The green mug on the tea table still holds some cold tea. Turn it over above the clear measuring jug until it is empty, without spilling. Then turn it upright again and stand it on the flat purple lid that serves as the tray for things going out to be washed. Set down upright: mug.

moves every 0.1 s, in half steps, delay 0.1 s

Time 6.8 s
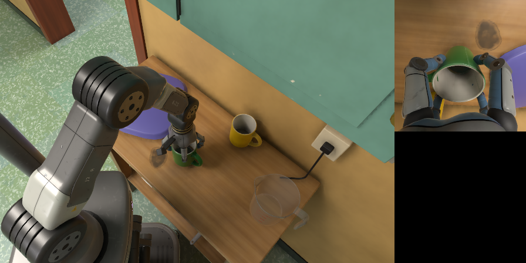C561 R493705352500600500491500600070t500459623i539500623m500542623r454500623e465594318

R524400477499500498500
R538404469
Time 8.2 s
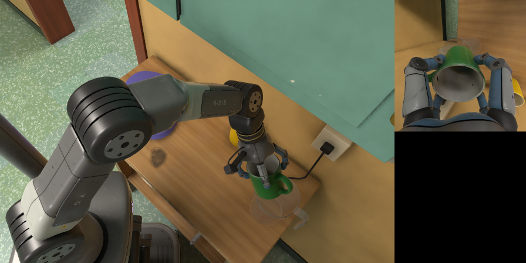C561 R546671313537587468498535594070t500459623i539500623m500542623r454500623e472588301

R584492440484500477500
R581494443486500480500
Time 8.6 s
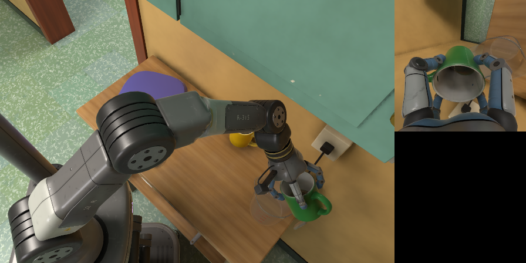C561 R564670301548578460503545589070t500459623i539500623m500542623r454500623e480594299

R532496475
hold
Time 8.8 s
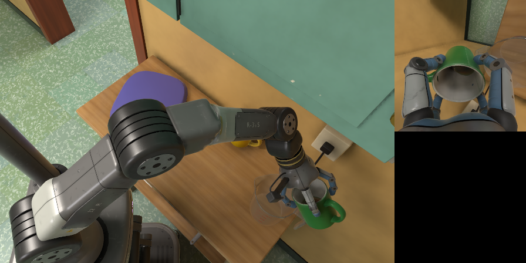C561 R568670299549577459503545589070t500459623i539500623m500542623r454500623e481595299

R501496497
hold
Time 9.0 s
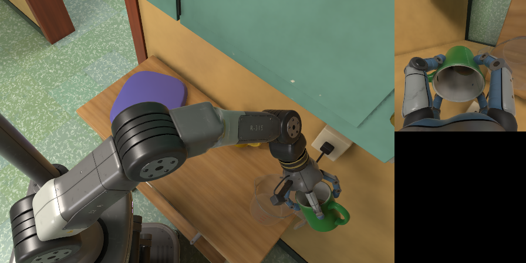C561 R568670298549577459503545589070t500459623i539500623m500542623r454500623e482596298

R497496499499500498500
hold
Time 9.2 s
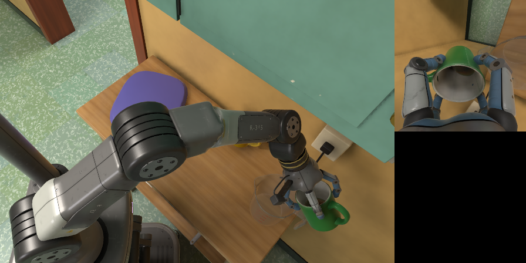C561 R568670298549577459503545589070t500459623i539500623m500542623r454500623e483596298

hold
hold
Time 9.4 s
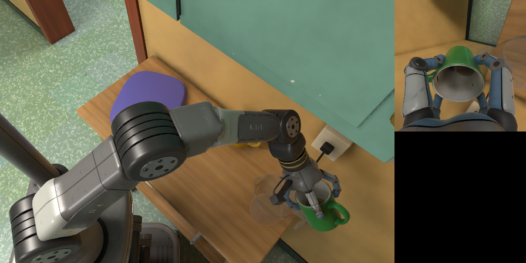C561 R568670298549577459503546589070t500459623i539500623m500542623r454500623e483596298

hold
hold
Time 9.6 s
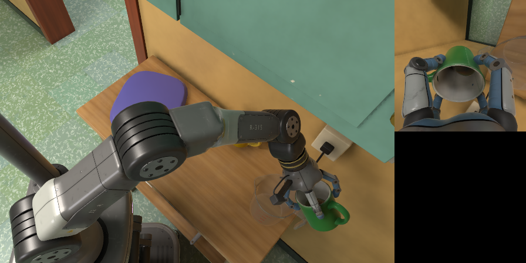C561 R568670298549577459503546589070t500459623i539500623m500542623r454500623e483596298

hold
R496498500495500491500
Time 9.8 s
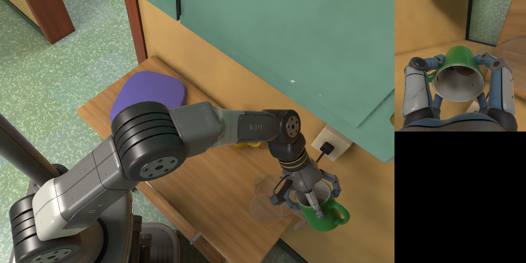C561 R568670298549577459503546589070t500459623i539500623m500542623r454500623e482596298

R496500500488500486500
R494502501483500480500t500535486i452501473m501451474r551501476
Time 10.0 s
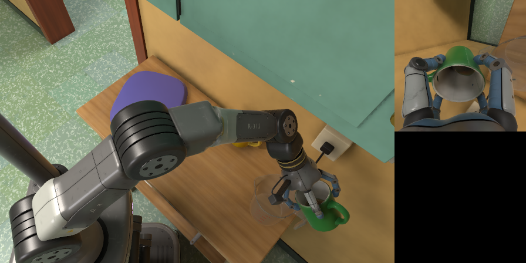C561 R568670298552574457505548588070t500459623i539500623m500542623r454500623e482596299

R492504502479502472500
R492506502478500471500
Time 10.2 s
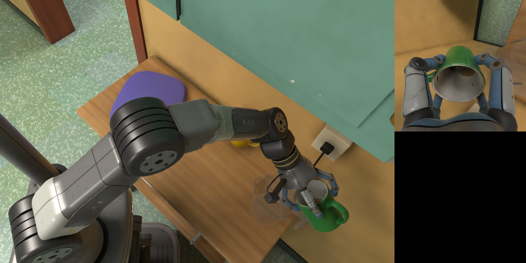C561 R568671298558566452509553584070t500459623i539500623m500542623r454500623e482596300

R493508504477500473500i452501473m501451474r551501476
R493508504480500474500i452501473m501451474r551501476
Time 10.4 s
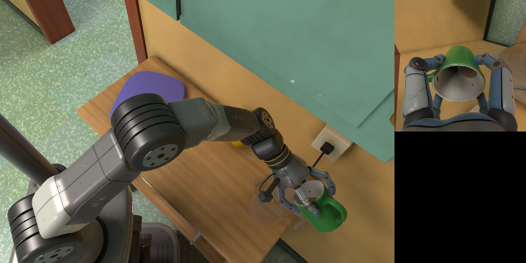C561 R568672299564555447515559579070t500459623i539500623m500542623r454500623e482598303

R493508504484500477500i452501473m501451474r551501476
R492506502486500480500i452501473m501451474r551501476
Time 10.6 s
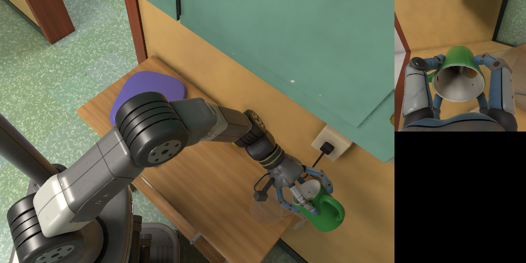C561 R567673299569543443522564574070t500459623i539500623m500542623r454500623e483602307

R492506502486500482500i452501473m501451474r551501476
R493506504486500482500i452501473m501451474r551501476
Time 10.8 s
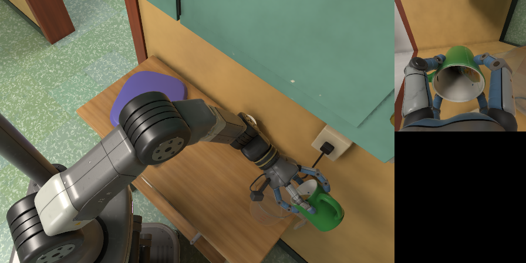C561 R567674300571538441525565572070t500459623i539500623m500542623r454500623e483603308

R493508504485500483500i452501473m501451474r551501476
R492506502485500483500i452501473m501451474r551502476
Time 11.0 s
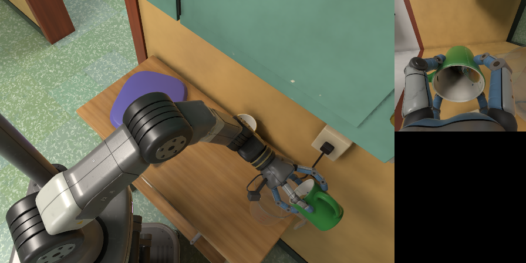C561 R566675300574528439530568567070t500459623i539500623m500542623r454500623e485608311

R492506502487500484500i452501473m501451474r551502476
R492504502487500484500i452501473m501451474r551502476
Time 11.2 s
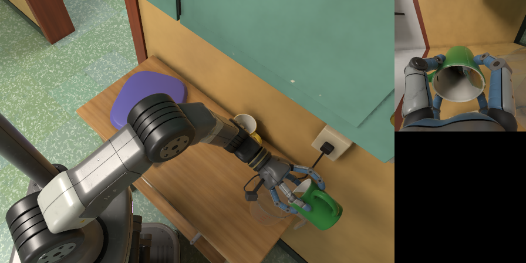C561 R566676301575520438534569563070t500459623i539500623m500542623r454500623e485611312

R492502502486500482500i452502473m501451474r551502476
R492500502486500482500i452502473m501451474r551502476
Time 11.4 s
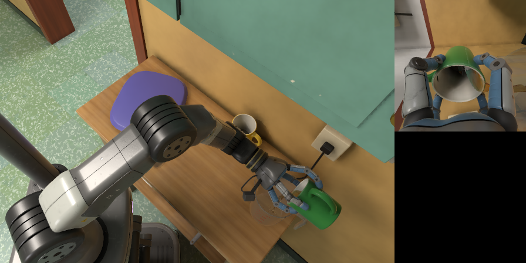C561 R565676301576514437537570561070t500459623i539500623m500542623r454500623e486613313

R492498502487500484500i452502473m501451474r551502476
R492494502487500484500i452502473m501451474r551502476
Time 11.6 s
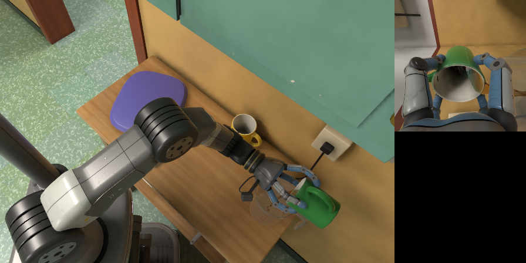C561 R565677301577505436542571556070t500459623i539500623m500542623r454500623e487618315

R492490502486500482500i452502473m501451474r551502476
R491486505486500482500i452502473m501451474r551502476
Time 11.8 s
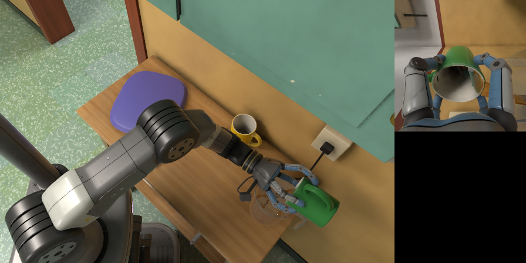C561 R564676302577497436547571553070t500459623i539500623m500542623r454500623e487621316

R488484504486500482500i452502473m501451474r551502476
R487482505486500482500i452502473m502451474r551502476
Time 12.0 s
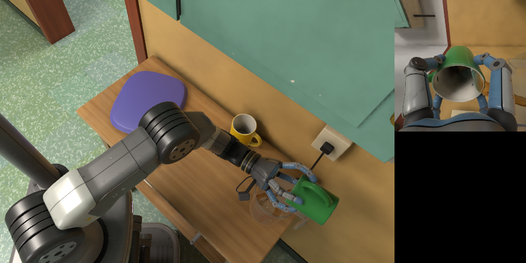C561 R563674303577488437551570549070t500459623i539500623m500542623r454500623e488623317

R486478507486502480500i452502473m502451474r551502476
R481474512482502478500i452502473m502451474r551502476
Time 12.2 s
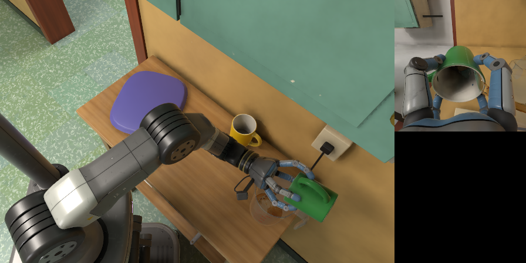C561 R562673303576482437555570547070t500459623i539500623m500542623r454500623e488624317

R478470514478500475500i452502473m502451474r551502476
R476468514477500473500i452502473m502451474r551502476
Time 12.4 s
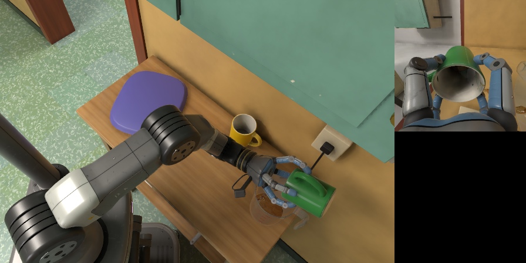C561 R560669306573468440562567540070t500459623i539500623m500542623r454500623e488628318

R478470514479500472500i452502473m502451474r551502476
R480478510482500478500i452502473m502451474r551502476
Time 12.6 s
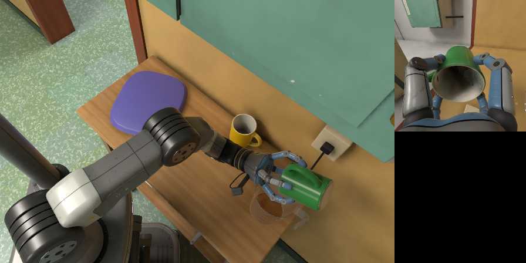C561 R558666307570459442567565536070t500459623i539500623m500542623r454500623e488630319

R485484505488500486500i452502473m502451474r551502476
R492490502494500492500i452502473m502451474r551502476
